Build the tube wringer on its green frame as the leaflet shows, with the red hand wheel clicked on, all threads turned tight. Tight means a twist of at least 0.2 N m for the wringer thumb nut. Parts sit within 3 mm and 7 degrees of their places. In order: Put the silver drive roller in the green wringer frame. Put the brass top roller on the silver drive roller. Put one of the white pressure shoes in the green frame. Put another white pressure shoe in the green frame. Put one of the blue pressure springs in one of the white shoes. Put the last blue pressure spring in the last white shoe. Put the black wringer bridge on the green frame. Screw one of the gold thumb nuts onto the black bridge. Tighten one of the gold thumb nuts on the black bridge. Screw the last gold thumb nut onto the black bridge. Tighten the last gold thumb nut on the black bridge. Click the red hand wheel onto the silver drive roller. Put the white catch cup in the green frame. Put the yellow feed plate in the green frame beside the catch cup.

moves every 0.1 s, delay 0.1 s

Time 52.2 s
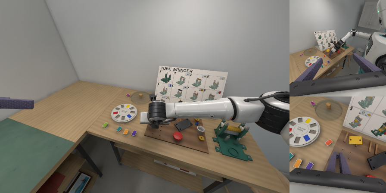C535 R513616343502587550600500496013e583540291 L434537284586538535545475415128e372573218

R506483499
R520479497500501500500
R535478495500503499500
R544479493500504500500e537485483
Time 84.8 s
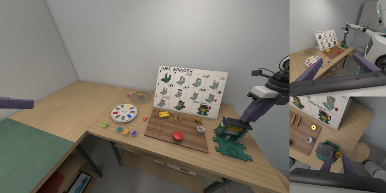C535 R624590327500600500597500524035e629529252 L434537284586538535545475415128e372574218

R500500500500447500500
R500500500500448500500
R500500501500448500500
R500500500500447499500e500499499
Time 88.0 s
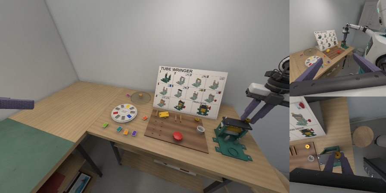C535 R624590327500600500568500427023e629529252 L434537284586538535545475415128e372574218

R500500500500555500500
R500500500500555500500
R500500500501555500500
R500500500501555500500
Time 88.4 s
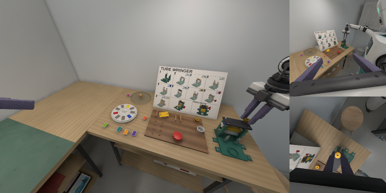C535 R624591327500600500492500400023e629528252 L434537284586538535545475415128e372574218

R500499500500555500500e499496500
R500499500500555501500
R500499500501552500512
R500499500500537500500
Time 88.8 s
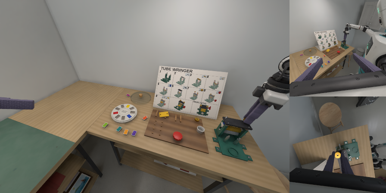C535 R624590327500600500421500438023e629527251 L434537284586538535545475415128e372574218

R500499500500521500500
R499500500500509500500
hold
hold
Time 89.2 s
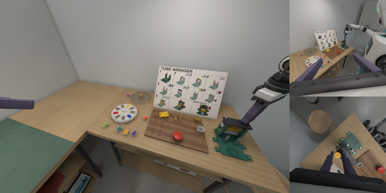C535 R623590327500600501407501463035e629527252 L434537284586538535545475415128e372574218

R500500500500500500500
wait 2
R500500500500478500500
R500500500500456500500
R501501500500448500500e500499500
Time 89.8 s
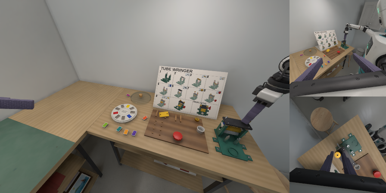C535 R623590327500600501424500435035e629528252 L434537284586538535545475415128e372574218

R501500500500448500500
R500499500500447500500
R499500500500447500500
R500500500500448499500
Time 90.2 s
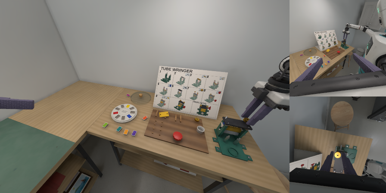C535 R623590327500600500493500400035e629528252 L434537284586538535545475415128e372574218

R500500500500448499500
R500501500500448500500
R500500500500447500500e500499499
R500500500500447500500
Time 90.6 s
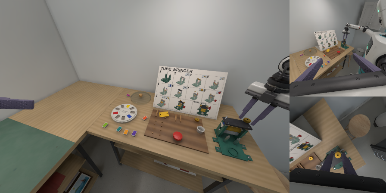C535 R624590327500600500566500425035e629528252 L434537284586538535545475415128e372573218

R499499500500448500500
R500500500500448500500
R501500500500448500500
R501500500500448500500
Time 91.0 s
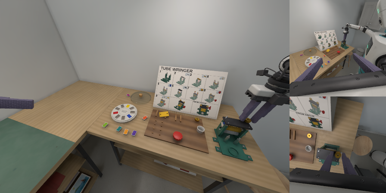C535 R623590327500600500600500494035e629529252 L434537284586538535545475415128e372573218

R500500500500447500500e500498499
R500500500500447500500
R499500500500448500500
R500501500500448500500
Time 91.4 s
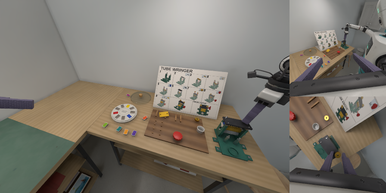C535 R623590327500600500574500567035e629529252 L434537284586538535545475415128e372573218

R500500500500447500500
R500500500500447500500
R500500500500448499500e500498500
R500500500500448500500
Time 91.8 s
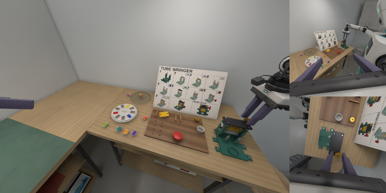C535 R623590327500600500504500600035e629530252 L434537284586538535545475415128e372574218

R500499500500448500500
R500501500500448500500
R500500500500447500500
R500500500500447499500
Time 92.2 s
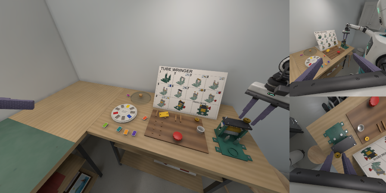C535 R623590327500600501431499573035e629531252 L434537284586538535545475415128e372574218

R500500500500452499465
R500500500500474500500
R501501500500500500500
R500501500500527500500e499495501
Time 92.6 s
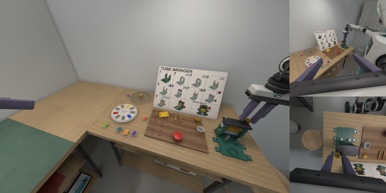C535 R624591327500600501409500540024e629531252 L434537284586538535545475415128e372574218

R500501500500546500500
R500501500500554500500
R500501500500555501500
R500501500500554501500
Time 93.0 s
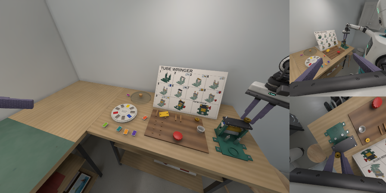C535 R624590327500600500461500592023e629529252 L434537284586538535545475415128e372573218

R500501500500554500500
R500501500500555500500
R500501500500555500500e500497499
R500501500500555500500
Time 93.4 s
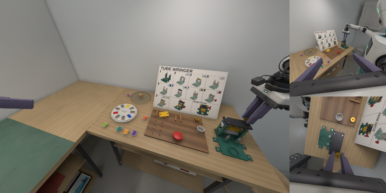C535 R624590327500600500541500591023e629529252 L434537284586538535545475415128e372573218

R500501500501555500500
R500501500501555500500
R500500500500555501500
R500500500500554501500e500498499
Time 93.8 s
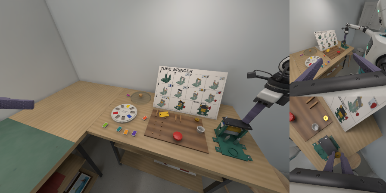C535 R624590327500600500595500531023e629529252 L434537284586538535545475415128e372574218

R500500500500554500500
R499500500500555500500
R499500500500555500500
R499500500500555500500e500498498
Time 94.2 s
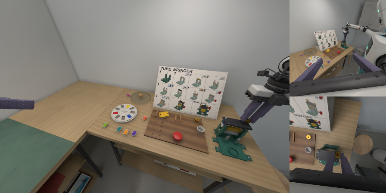C535 R624591327500600500587500451023e629529252 L434537284586538535545475415128e372574218

R499500500500555500500
R499500500500555500500
R499500500501554501500
R499500500501554501500e500496499
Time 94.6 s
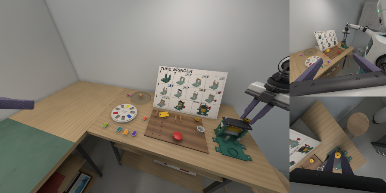C535 R624591327500600500523500403023e629529252 L434537284586538535545475415128e372574218

R499500500500555500500
R499500500500555500500
R499500500500555501500
R499500500500555501500
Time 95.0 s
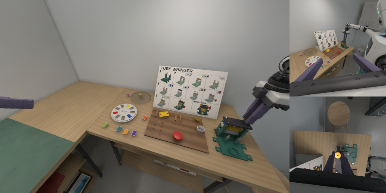C535 R624590327500600500444500417023e629527252 L434537284586538535545475415128e372573218

R499500500500552501512
R499500500500537500500
R499500500500521500500
R500500500500509500500
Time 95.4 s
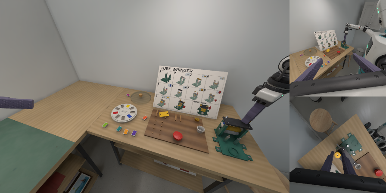C535 R623590327501600500408501461035e629527252 L434537284586538535545475415128e372573218

R501500500
hold
hold
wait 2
R500500500500478500500
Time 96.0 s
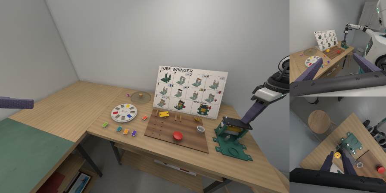C535 R623590327500600500407500463035e629527252 L434537284586538535545475415128e372573218

R500500500500456500500e500498500
R500500500500449500500
R500500500500448500500
R500500500500447500500
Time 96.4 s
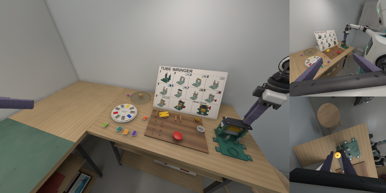C535 R623590327500600500446500416035e629527252 L434537284586538535545475415128e372574218

R500500500500447500500
R500500500500448500500
R500500500500448500500e500499499
R500500500500448500500
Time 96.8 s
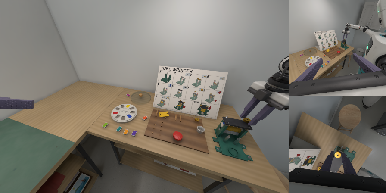C535 R623590327500600500522500402035e629528252 L434537284586538535545475415128e372573218

R500500500500447500500
R500500500500447500500
R500500500500448500500
R500500500501448500500
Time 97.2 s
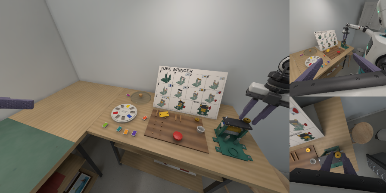C535 R623590327500600500585500448035e629529252 L434537284586538535545475415128e372573218

R500500500501448500500e501499498
R500500500500448500500
R500500501500447499500
R500500500500447499500
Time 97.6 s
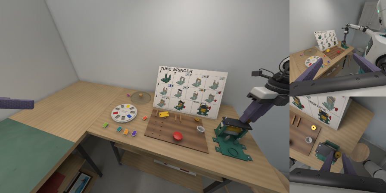C535 R623591327500600500597500524035e629529252 L434537284586538535545475415128e372574218

R500500500500448500500
R500500500500448500500
R500500500500448500500e500498499
R500500500500447500500
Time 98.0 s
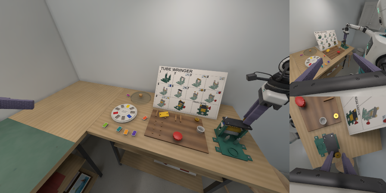C535 R623591327500600501551499586035e629530252 L434537284586538535545475415128e372574218

R500500500500447500500
R500501500500448499500
R500500500500448499500
R500499500499448500500
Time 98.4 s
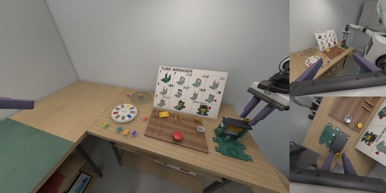C535 R623591327500600501474499597035e629530252 L434537284586538535545475415128e372574218

R500500500499448500500
R500501500500447500500e500498499
R500500500500451500465
hold
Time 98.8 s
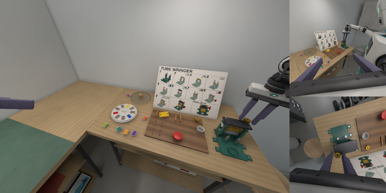C535 R623591327500600501413500550035e629530252 L434537284586538535545475415128e372574218

R500501500500500500500
R500501500500526500500
R499501500500546500500
R500501500500554500500
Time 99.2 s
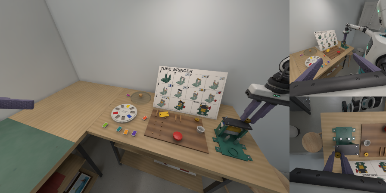C535 R624591327500600500420500560023e629530252 L434537284586538535545475415128e372574218

R500501500500554500500
R500501500500555500500e500498499
R500501500500555500500
R500501500500555500500
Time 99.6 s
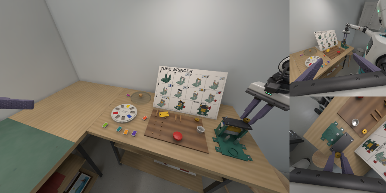C535 R624591327500600500491500600023e629530252 L434537284586538535545475415128e372574218

R500501500500555500500
R500501500500555500500e500498498
R500501500501554500500
R500500500501554500500
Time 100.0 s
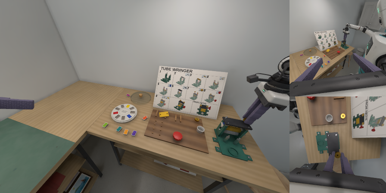C535 R624591327500600500567500574023e629529252 L434537284586538535545475415128e372574218

R500500500500555501500
R500500500500555501500
R500500500500555500500e500497498
R499500500500555500500
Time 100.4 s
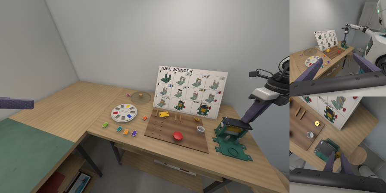C535 R624591327500600500600500501023e629529252 L434537284586538535545475415128e372573218

R499500500500555500500
R499500500500555500500
R499500500500554500500
R499500500500554500500e499496500
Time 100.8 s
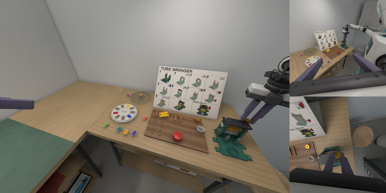C535 R624591327500600500568500427023e629529252 L434537284586538535545475415128e372574218

R499500500501555500500
R499500500501555500500
R499500500500555501500
R499500500500555501500
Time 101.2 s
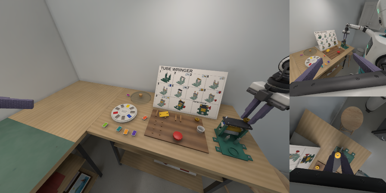C535 R624590327501600500492500400023e629528252 L434537284586538535545475415128e372573218

R499500500501554501500
R499500500501554501500e500495500
R499500500500552500512
R499500500500538500500
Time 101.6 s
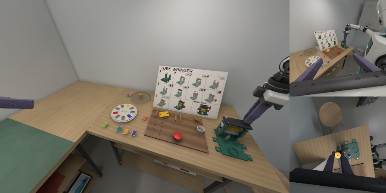C535 R624591327500600501422501438023e629526252 L434537284586538535545475415128e372573218

R499500500500521501500
R500500500500509500500
R501500500500503500500
hold
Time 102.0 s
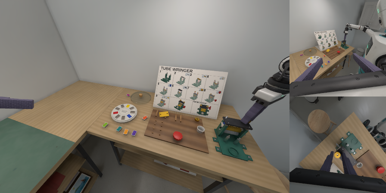C535 R623591327500600501407500463035e629526252 L434537284586538535545475415128e372573218

hold
hold
hold
R500500500500477500500
R500500500500455500500
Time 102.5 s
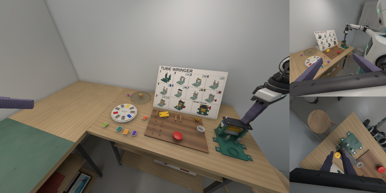C535 R623591327500600501409500459035e629527252 L434537284586538535545475415128e372573218

R500500500500447499500
R500500500500447499500
R500500500500447500500
R500500500500447500500
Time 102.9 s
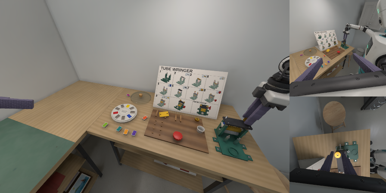C535 R623590327500600500465500406035e629528252 L434537284586538535545475415128e372573218

R500500500500447500500e500498499
R500500500500446499500
R500500500500446499500
R500500500500447500500
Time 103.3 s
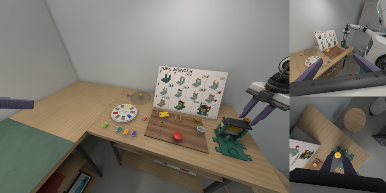C535 R623591327500600500544500410035e629528252 L434537284586538535545475415128e372574218

R500500500500447500500
R500500500500447500500
R500500500500447500500
R501500500500447500500e500498499
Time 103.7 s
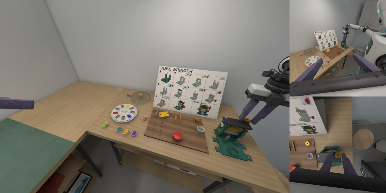C535 R623591327500600500595500469035e629529252 L434537284586538535545475415128e372574218

R500500500500446500500
R499500500500446500500
R500500500500447500500
R501500500500447500500
